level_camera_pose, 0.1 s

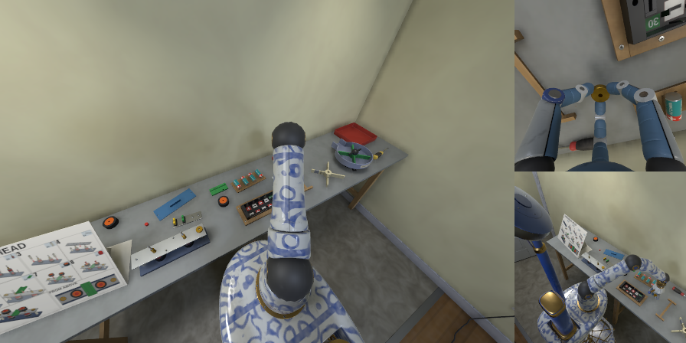R 130 756 638, -1 100 1, -93 -1 38, 22, tips 0 -19 146, 17 9 146, -16 9 146. Base. Camera 804, 0 74 67, 100 0 0
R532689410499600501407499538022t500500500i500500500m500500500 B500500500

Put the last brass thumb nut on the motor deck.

R527680406499600500407499538007t500510495i486493493m515491493
